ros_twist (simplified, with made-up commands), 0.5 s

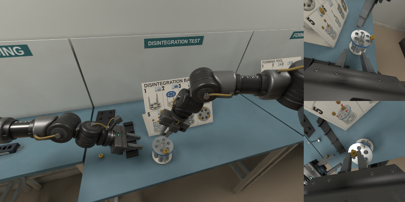R 504 -17 136, 7 35 -94, -1 -94 -35, 18. L 467 95 108, 29 -79 -55, -94 -35 0, 40. Base. Camera 137 8 584, 80 7 -59, 9 -100 0

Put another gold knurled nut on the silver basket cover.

right_twist: {linear: {x: 0.002, y: -0.023, z: 0.002}, angular: {x: 0.05, y: -0.82, z: 0.52}}
right_gripper: {position: 0.000}
left_twist: {linear: {x: 0.000, y: 0.000, z: 0.000}, angular: {x: 0.00, y: 0.00, z: 0.00}}
left_gripper: {position: 0.040}
cmd_vel: {linear: {x: 0.000, y: 0.000}, angular: {z: 0.000}}
